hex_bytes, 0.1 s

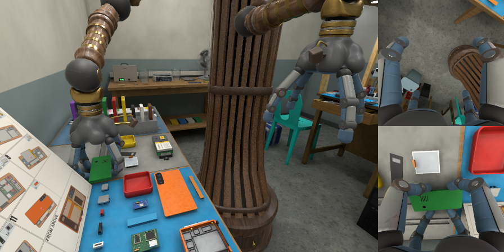R -266 345 491, 0 100 0, -48 0 -88, 70, tips 0 -46 177, 44 -10 176, -9 43 177, -49 10 176. L 312 148 444, 0 100 0, -100 0 2, 195, tips 0 110 179, 110 0 179, 0 -110 179, -110 0 179. Base. Camera 362, 1 37 93, 100 -2 0

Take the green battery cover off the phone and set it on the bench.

800800800800800800A228007EB8018148008007FE80E7FA7EA803800800800800800800800000800800800800800800800800800800800800800800800
